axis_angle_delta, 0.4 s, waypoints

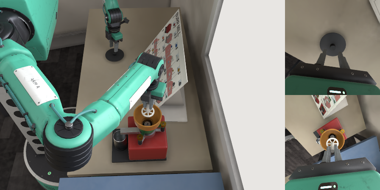R 500 -270 1062, 0 0 -100, 94 -33 0, 13. L 333 322 808, -9 -6 -99, 54 -84 0, 40. Base. Camera 457 -852 1887, 2 61 -79, 100 -3 0

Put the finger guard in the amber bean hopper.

right position: -0.1 0.1 -3.4; rotation: -0.89 0.07 -0.45 1.1; gripper: 0.0
left position: 0.3 0.0 -2.4
base: 0.0 0.0 0.0
